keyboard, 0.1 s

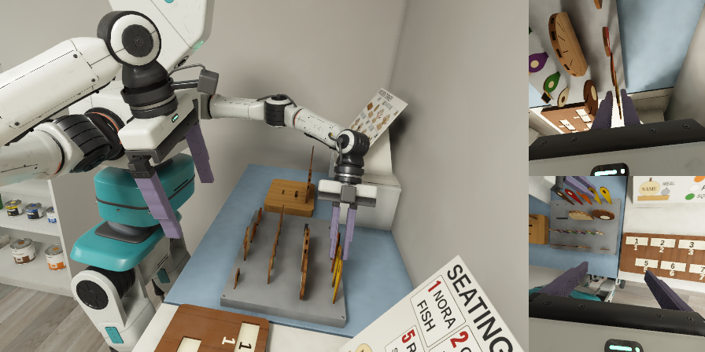R -107 250 468, 22 95 21, -20 25 -95, 128. L 203 435 599, -7 91 -41, 99 0 -17, 18. Base. Camera 531, 3 39 92, 100 -7 0

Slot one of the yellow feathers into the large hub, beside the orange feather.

L> f1
